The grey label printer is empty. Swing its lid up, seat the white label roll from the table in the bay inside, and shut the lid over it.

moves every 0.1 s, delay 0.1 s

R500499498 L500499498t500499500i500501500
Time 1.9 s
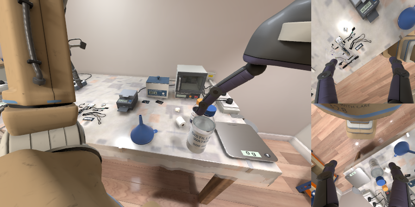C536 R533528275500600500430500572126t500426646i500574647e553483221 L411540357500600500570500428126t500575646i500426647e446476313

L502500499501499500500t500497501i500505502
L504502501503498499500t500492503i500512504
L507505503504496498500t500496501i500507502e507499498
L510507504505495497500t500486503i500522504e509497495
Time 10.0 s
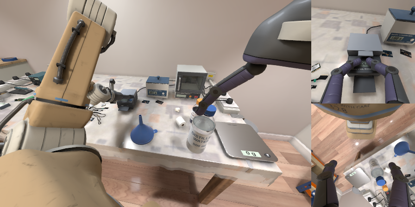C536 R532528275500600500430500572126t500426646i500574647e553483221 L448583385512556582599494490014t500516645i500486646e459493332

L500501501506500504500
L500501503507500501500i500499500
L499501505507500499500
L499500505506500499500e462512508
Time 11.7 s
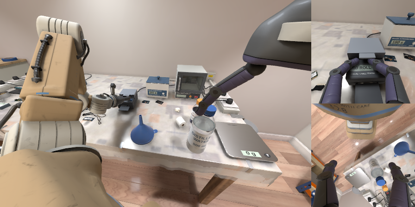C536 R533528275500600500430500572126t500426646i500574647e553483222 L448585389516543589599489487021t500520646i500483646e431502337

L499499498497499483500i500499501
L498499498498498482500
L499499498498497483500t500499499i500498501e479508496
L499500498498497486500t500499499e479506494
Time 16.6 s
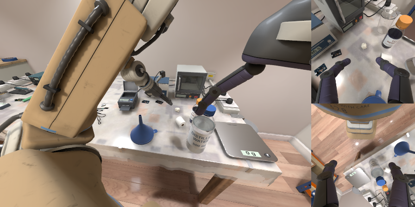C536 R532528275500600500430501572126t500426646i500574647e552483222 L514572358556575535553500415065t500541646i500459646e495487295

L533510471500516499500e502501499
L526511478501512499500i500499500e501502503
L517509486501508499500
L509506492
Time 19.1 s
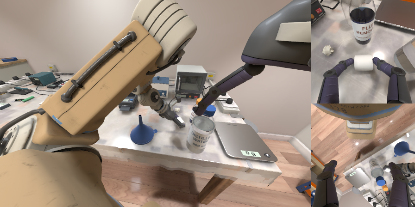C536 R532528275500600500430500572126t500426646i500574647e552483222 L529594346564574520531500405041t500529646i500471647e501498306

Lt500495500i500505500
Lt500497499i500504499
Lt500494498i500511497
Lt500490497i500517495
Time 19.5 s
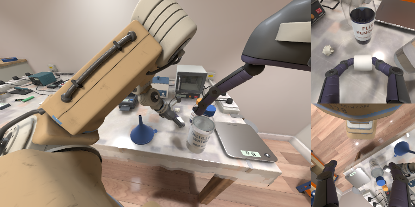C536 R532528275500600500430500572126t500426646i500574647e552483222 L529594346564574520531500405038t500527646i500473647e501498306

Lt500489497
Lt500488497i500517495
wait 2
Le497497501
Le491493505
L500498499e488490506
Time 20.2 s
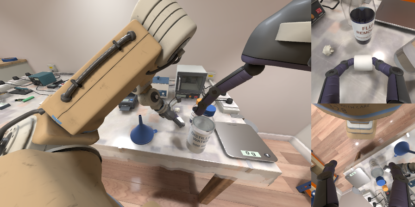C536 R532528275500600500430501572126t500426646i500574647e552483222 L529594346564574521531500405037t500527646i500474646e499496307

L500495499500499501500e491490501
L500490499500497501500e497491491
L499480498498494502500e500487478
L498469499497490503500e499482465
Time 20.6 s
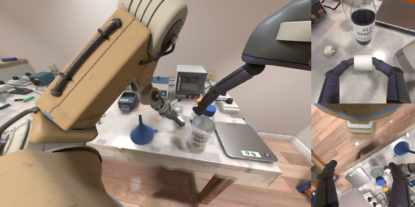C536 R532528275500600500430501572126t500426646i500574647e552483221 L529591346562575522534500406037t500527646i500474646e496491303

L494461503496487503500
L488461507495484504500e487478466
L479467514494483505500e486483477
L470475520494482505500e488489491
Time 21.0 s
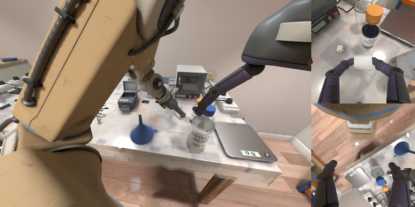C536 R532528275500600500430501572126t500426646i500574647e552483222 L525576349553580529552496415037t500527646i500474646e491482289

L462484525494482504500
L457491529495483504500
L455496530495484504500e496503521
L455497531495484505500
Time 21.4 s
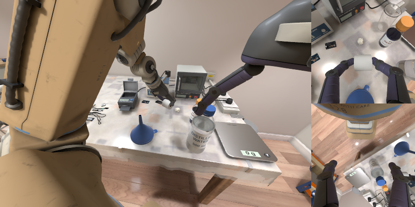C536 R532528275500600500430500572126t500426646i500574647e552483222 L508571360540585534572493431037t500527646i500474646e487480293

L455497531495484505500
L454496532495483505500e492506527
L454497531495483505500e494508528
L454497531496484505500
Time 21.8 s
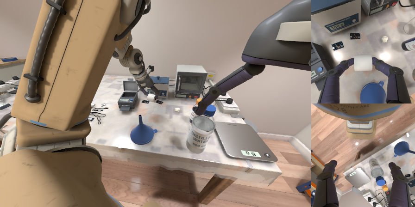C536 R532528275500600500430500572126t500426646i500574647e553483222 L488570374526590534587493452037t500527646i500474646e483481304

L454496531496484504500
L454496530495483504500
L455497530495483504500
L456497531496484505500
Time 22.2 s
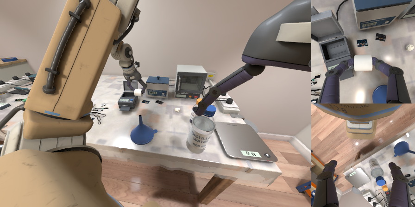C536 R532528275500600500430500572126t500426646i500574647e553483221 L468570388513594532597496475037t500527646i500474646e475485317

L462502529497486504500
L471509525497490503500e478515526
L482511518498493502500
L492509510
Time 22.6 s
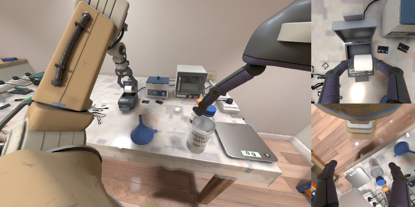C536 R532528275500600500430500572126t500426646i500574647e553483221 L453573400502596527600500493037t500527646i500474646e466490327

L499505504
L500502501
hold
hold
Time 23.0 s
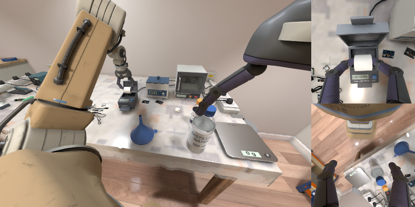C536 R533528275500600500430500572126t500426646i500574647e553483221 L452575402501596527600500495037t500527646i500474646e466492329

L501499498
L501502499501499500500
L501505501501498500500
L501510502500497500500
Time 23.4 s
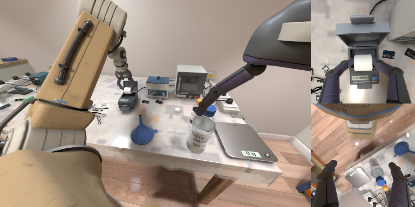C536 R532528275500600500430500572126t500426646i500574647e553483221 L453577403501596528600500496037t500527646i500474646e467492329

L500514503500496500500
L500514502
L500511499500499500500
L500508498
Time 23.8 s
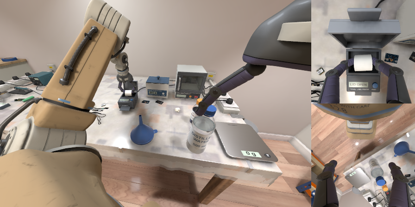C536 R532528275500600500430501572126t500426646i500574647e553483221 L453583404500596528600500500037t500527646i500474646e468496332

L500505498
L500502499
L500500499t500491498i500513497
Lt500497499i500504499
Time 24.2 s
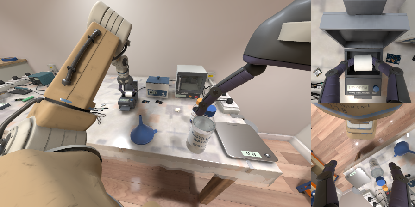C536 R532528275500600500430500572126t500426646i500574647e553483221 L453586404500596528600500500037t500527646i500473646e468497333

Lt500501500i500499500
Lt500503500i500497500
Lt500505500i500495500
Lt500506500i500494500
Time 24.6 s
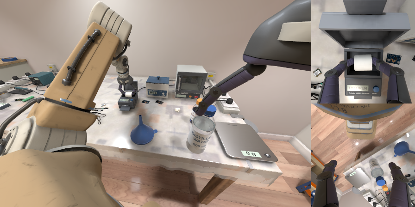C536 R532528275500600500430500572126t500426646i500574647e553483221 L453586404500596528600500500044t500530646i500470647e468497333

Lt500504500i500496500
hold
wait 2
L500493498501500500500
L500487497502501500500t500501500i500499500
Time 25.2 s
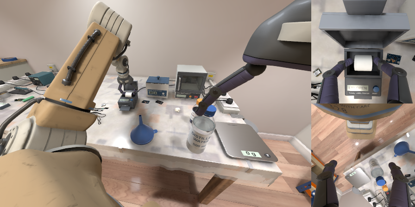C536 R532528275500600500430500572126t500426646i500574647e553483221 L453585404500596528600500500051t500534646i500467647e468497332

L500476497503502500500
L500467497504502500500t500502500i500498500
L500459497505502499500
L500457501505503500500i500498500
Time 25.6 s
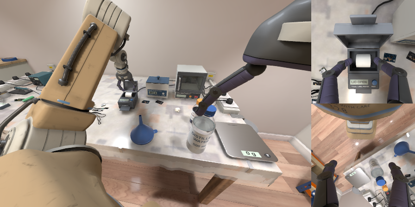C536 R532528275500600499430501572126t500426646i500574647e553483221 L453575403501595533600500497054t500535646i500465647e468490327

L501464512504503500500
L502474526503502500500
L502486539
L503495547
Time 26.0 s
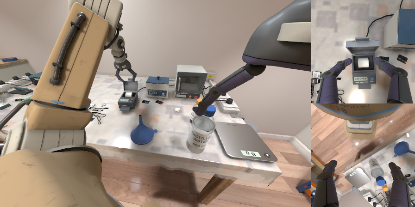C536 R532528275500600500430500572126t500426646i500574647e553483222 L453562412502593537600500494055t500536646i500464647e461492330

L502503542
L501508532
L500517516
L500523502
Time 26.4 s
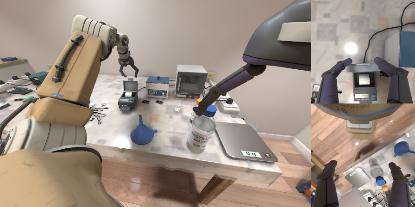C536 R533528275500600500430500572126t500426646i500574647e553483221 L454564428502593537600500494055t500536646i500464647e451506341

L500517486
L500506475e521478485
L499495468
L498493464t500501500
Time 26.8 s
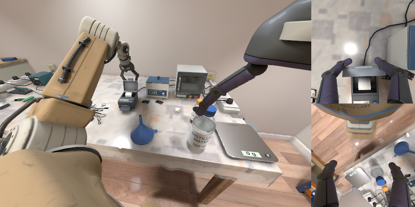C536 R533528275500600499430501572126t500426646i500574647e553483221 L454570422503592538600500494055t500536646i500464647e459497335

L497497464
L498501465
L498506466
L499510467
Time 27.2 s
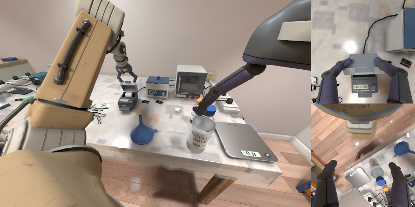C536 R532528275500600499430501572126t500426646i500574647e553483221 L453569408502592538600500494056t500537646i500464647e468490326

L499513473
L498514478
L499511485
L500508489
